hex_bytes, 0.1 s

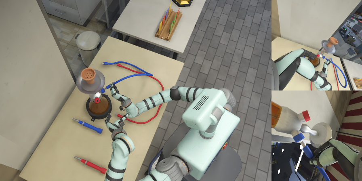R -133 1234 672, -34 -16 93, -54 -77 -33, 8, tips 14 26 106, 17 48 107, 3 46 107. L -79 1023 398, 33 40 86, 89 -43 -15, 81, tips 13 10 103, 18 -89 104, 3 -89 105. Base. Camera 2260, 0 89 46, 100 0 0

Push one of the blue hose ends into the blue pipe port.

7FE8057FC800800800FFF800800800800800800800800800800800800800800800000800800800800800800800800800800800800
